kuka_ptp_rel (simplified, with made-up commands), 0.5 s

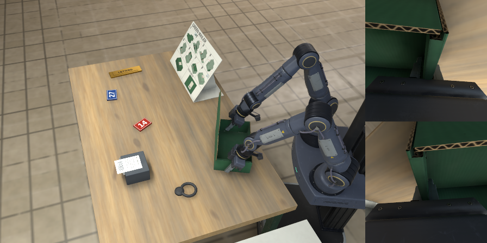R joints -35 38 -29 110 -24 16 32, 518 -140 29, 42 0 -91, 1 100 0, 9. L joints -30 39 -22 108 -32 19 39, 522 119 21, 40 -1 -92, 2 100 -1, 19. Torso joints 429. Base. Camera 687 1128 1350, 4 -70 -72, -100 -8 3

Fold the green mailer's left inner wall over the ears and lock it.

R: PTP_REL {A1 -0.15, A2 -0.07, A3 -0.13, A4 0.17, A5 -0.04, A6 -0.11, A7 0.08}
R: GRIP(0.0)
L: PTP_REL {A1 -0.19, A2 -3.13, A3 1.10, A4 -0.40, A5 0.94, A6 3.57, A7 -1.74}
L: GRIP(15.5)
